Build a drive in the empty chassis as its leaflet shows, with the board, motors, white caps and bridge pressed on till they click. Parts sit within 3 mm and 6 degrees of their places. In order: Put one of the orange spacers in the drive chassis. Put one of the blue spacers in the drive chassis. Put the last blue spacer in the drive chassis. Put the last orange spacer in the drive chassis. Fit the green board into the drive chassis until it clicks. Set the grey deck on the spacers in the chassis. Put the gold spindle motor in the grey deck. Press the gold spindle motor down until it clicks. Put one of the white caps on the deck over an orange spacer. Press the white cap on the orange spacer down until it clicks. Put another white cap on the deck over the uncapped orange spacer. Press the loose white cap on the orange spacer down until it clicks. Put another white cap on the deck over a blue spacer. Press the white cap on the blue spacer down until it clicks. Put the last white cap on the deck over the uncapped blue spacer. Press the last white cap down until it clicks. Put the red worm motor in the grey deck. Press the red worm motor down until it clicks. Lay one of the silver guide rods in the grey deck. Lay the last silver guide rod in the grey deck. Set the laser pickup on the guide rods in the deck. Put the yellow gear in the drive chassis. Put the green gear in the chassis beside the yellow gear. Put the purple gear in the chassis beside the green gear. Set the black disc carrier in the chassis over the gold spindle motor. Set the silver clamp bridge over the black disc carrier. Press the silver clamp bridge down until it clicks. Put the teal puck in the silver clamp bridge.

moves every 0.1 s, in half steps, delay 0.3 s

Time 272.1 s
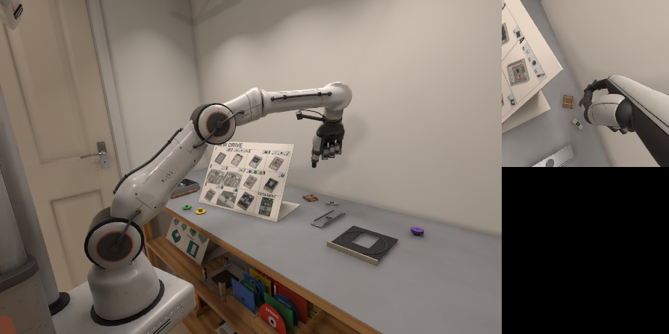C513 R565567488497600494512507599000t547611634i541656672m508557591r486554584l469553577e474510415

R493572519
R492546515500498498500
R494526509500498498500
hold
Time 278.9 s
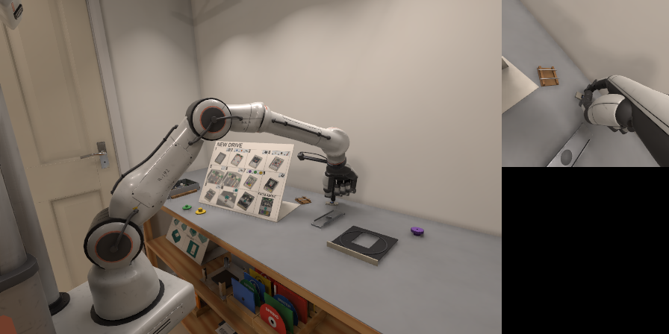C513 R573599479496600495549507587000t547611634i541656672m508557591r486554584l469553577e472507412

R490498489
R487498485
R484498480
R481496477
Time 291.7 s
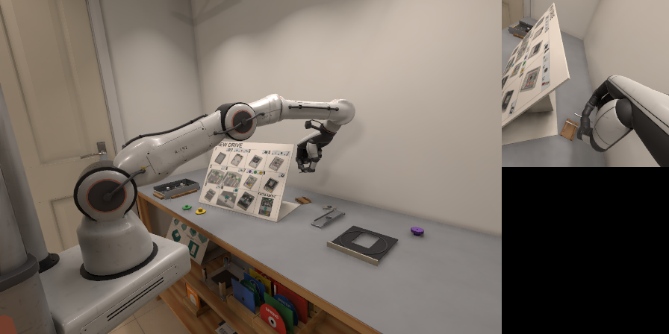C513 R552571507484599499467496594000t525556655i527574657m509564589r485561579l469559572e488510428

hold
hold
R499488498
R497476497
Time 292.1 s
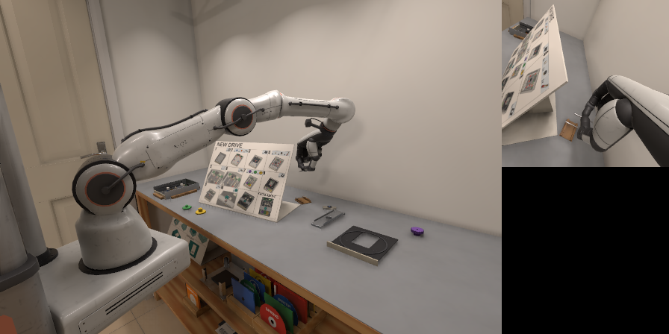C513 R552570507484599499467496594000t525556655i527574657m509564589r485561579l469559572e488507428

R495462497
R493448496
R489428495500502500500
R481410492500504500500
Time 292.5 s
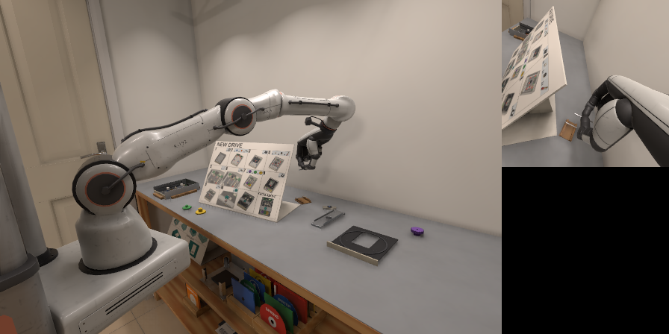C513 R552568507484599499467496594000t525556655i527574657m509564589r485561579l469559572e488507428

R470396487500506500500
R463392483498508500500
R457400482498508500500
R455412483498508500500
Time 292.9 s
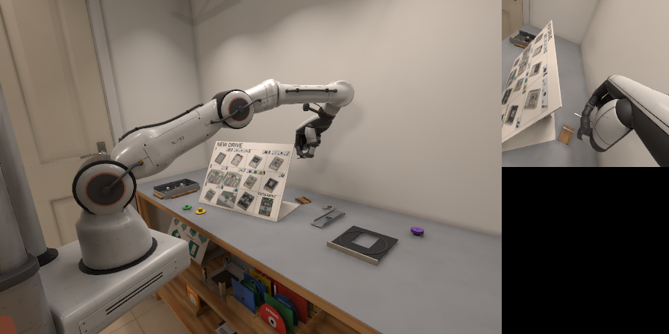C513 R550554506484599499469496595000t525556655i527574657m509564589r485561579l469559572e485501426

R447412481498512501500
R437406479498516501500
R425404478498520500500
R418408481498522500500
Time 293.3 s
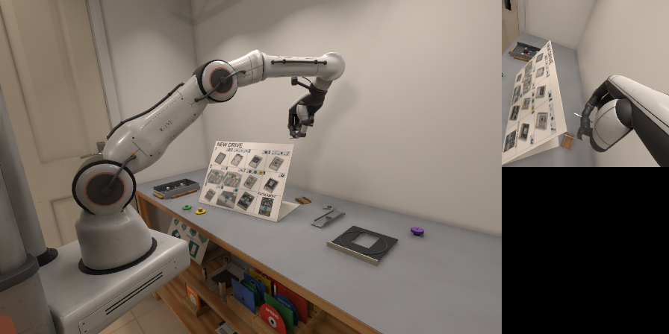C513 R542533502484599499475497597000t525556655i527574657m509564589r485561579l469559572e476483421

R413416486498524500500
R410422489496528499500
R403426493496532499500
R402432499496534499500
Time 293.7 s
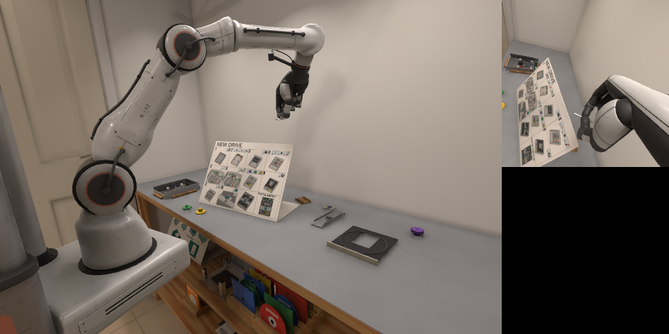C513 R526513498484599501489498599000t525556655i527574657m509564589r485561579l469559572e458464413

R404444506496534501500
R411456512496536501500
R420468516496536501500
R425474521496534501500
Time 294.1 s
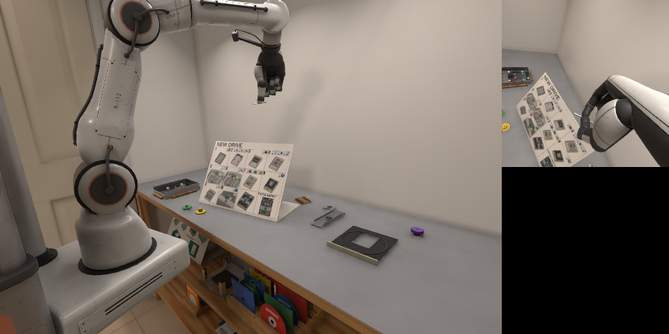C513 R506498497485599502513500599000t525556655i527574657m509564589r485561579l469559572e435453402

R432482525498532501500
R436488528498532501500
R439494531498532501500
R441498533498532501500
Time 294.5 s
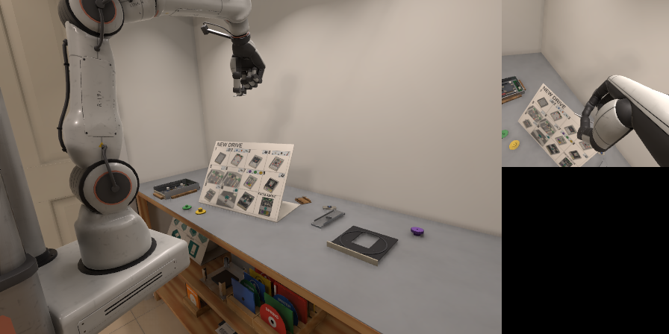C513 R490492499485599502536504593000t525556655i527574657m509564589r485561579l469559572e421450393

R444504536498532501500
R443510540498534501500
R444516546497536503500
R443520550497536503500
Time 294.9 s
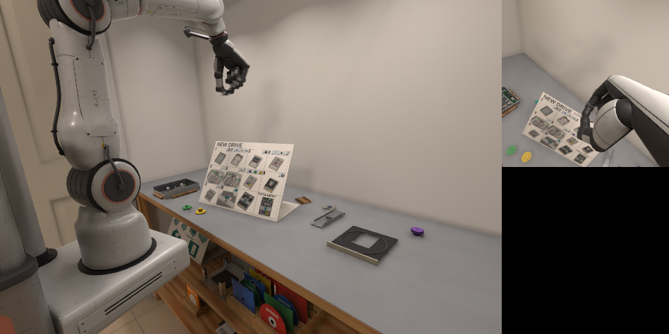C513 R475490507485599503560507580000t525556655i527574657m509564589r485561579l469559572e416449390

R442530556495540503500
R438538561497544503500
R436550569497548505500
R438558572497550505500
